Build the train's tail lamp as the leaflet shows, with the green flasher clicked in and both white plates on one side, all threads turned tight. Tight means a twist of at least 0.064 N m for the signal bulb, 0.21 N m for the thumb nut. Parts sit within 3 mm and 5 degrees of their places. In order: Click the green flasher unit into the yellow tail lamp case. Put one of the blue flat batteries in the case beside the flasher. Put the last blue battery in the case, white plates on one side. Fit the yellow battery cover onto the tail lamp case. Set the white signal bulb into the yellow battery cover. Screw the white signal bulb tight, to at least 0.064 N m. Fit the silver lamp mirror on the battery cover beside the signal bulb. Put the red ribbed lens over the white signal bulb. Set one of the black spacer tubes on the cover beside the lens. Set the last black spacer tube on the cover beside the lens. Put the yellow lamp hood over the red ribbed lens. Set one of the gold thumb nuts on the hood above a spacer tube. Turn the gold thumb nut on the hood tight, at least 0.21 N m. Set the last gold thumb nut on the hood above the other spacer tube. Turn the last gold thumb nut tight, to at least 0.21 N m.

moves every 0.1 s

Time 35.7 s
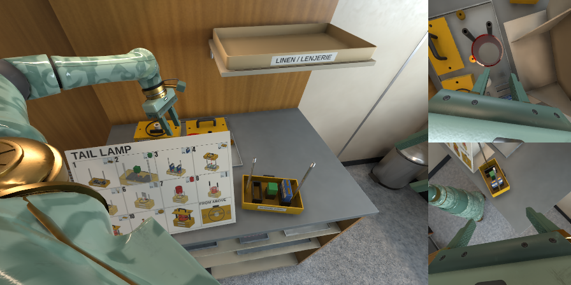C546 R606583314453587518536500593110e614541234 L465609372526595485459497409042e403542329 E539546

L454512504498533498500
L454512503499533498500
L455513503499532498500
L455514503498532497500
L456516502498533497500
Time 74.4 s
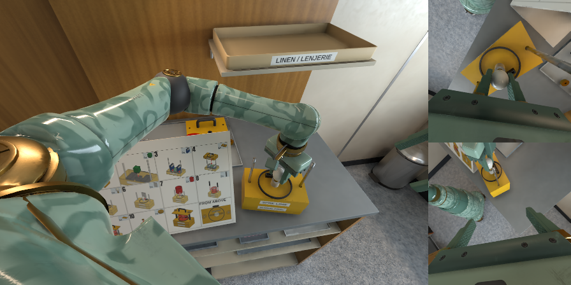C546 R606583314453587518536500593110e614542234 L549621332502600500455501589032e477555342 E539546

L500501499501556500500
L500500499501549500500
L500500498500511499500
L500500498499469499510
L500500498499447500509
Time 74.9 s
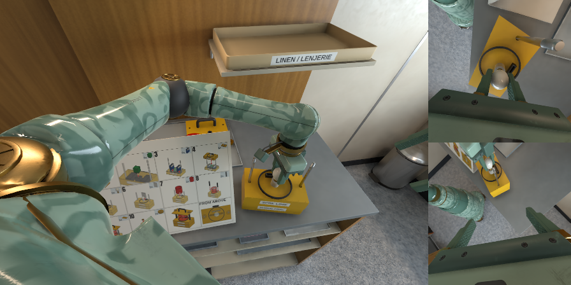C546 R606583314453587518536500593110e614542234 L549621332503600500482501598032e476557342 E539546

L500500498499443500500e503488502
L500499500499443500500
L500499500499444500500
L500499500499444500500
L500500500498443500500
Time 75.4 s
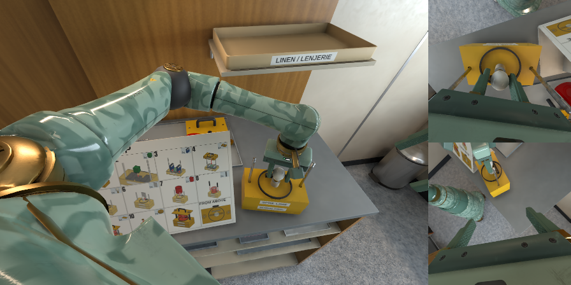C546 R606583314453587518536500593110e614542234 L549621332503600500406503533041e478552343 E539546

L500499500498443500500
L500500500499444500500
L500499500499444500500
L500499500499444500500e505488500
L500499500499444500500
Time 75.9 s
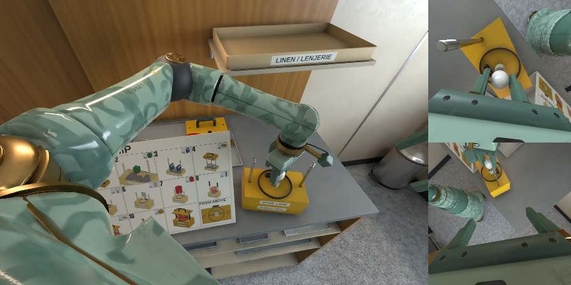C546 R606583314453587518536500593110e614542234 L550621332503600500431502428041e479547343 E539546

L500499500499443500500
L499500500499443500500
L499500500498444500500
L499499500498444500500
L499499500499444500500e504486499
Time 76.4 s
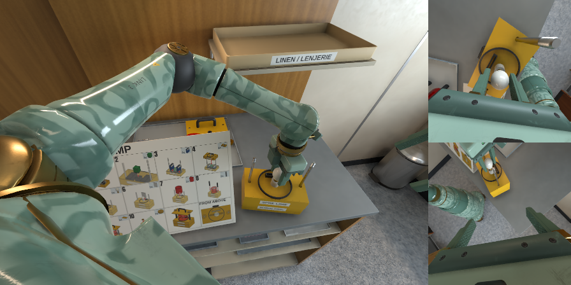C546 R606583314453587518536500593110e614542234 L550621332503600500518499402041e481542343 E539546

L499499501499444500500
L499499500499443500500
L499499500499443500500
L499499500499444500500
L499500500498444500500
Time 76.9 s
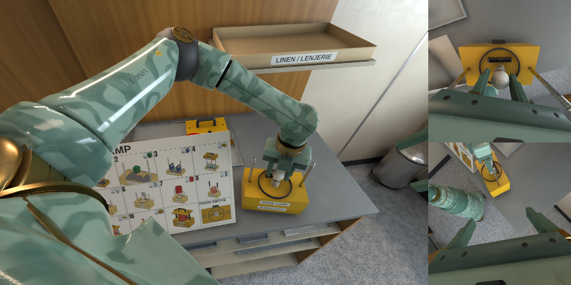C546 R606583314453587518536500593110e614541234 L549621332503600500597497476041e483535342 E539546

L500500499499448500500
L500499499500466500500
hold
hold
hold
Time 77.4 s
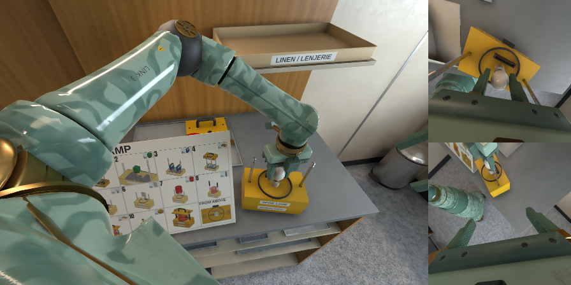C546 R606583314453587518536500593110e614541234 L549621332502600500599498516041e485532341 E539546

L500500500500523500488e498503501
L500500500501546500500
L500500500501556500500
L500500500501557500500
L500500499501557500500
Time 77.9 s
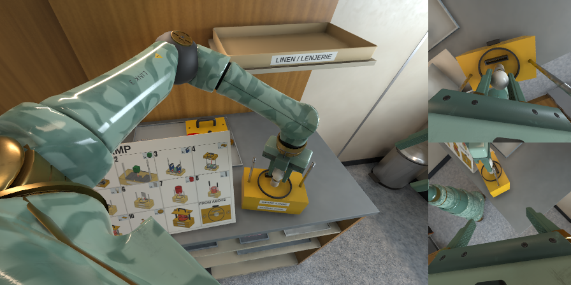C546 R606583314453587518536500593110e614541234 L549621332503600500583498444033e483536342 E539546

L500500499501554500500
L500500499501541500500
L500500500501527500500
L500500500501520500500
L500500500501519500500
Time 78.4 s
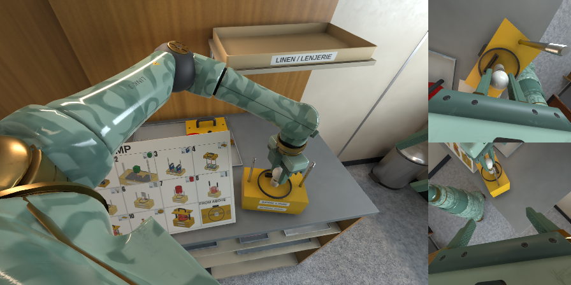C546 R606583314453587518536500593110e614541234 L550621332503600499525498403033e481541343 E539546

L500500500501519500500
L500500500501521500500e500500500
L500500499502533500500
L500500499502547499500
L500500499502555499500
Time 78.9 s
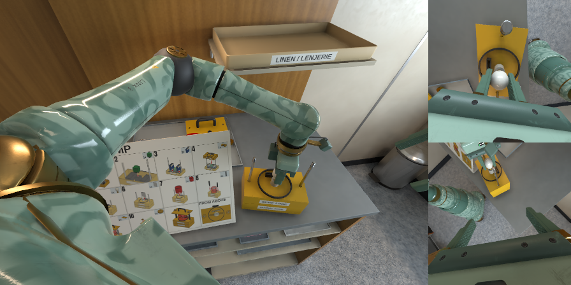C546 R606583314453587518536500593110e614541234 L550621332503600499463500407033e480543343 E539546

L500500499502557500500
L500500499502556500500
L500500499501556499500
L500500499501556499500
L500500499502557499500e496506500
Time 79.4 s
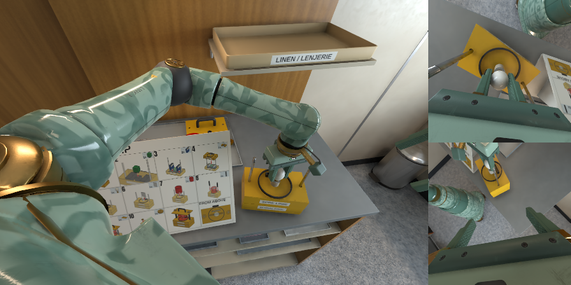C546 R606583314453587518536500593110e614541234 L549621332502600499403502475033e479549343 E539546

L500500499501556499500
L500500499501557499500
L500500499501556499500
L500500499501556499500
L500500499501556500500
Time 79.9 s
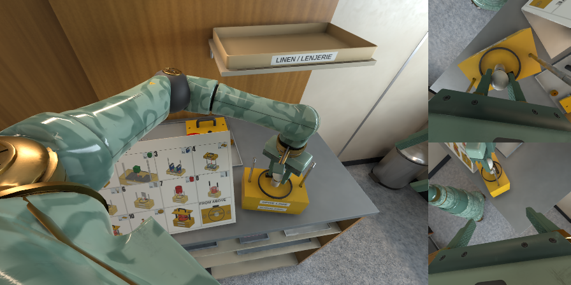C546 R606583314453587518536500593110e614541234 L549621332503600500437502578033e477554342 E539546

L500500499501554500500
L500500499501541500500
L500500499501527500500
L500500499501520500500
L500500499501519500500
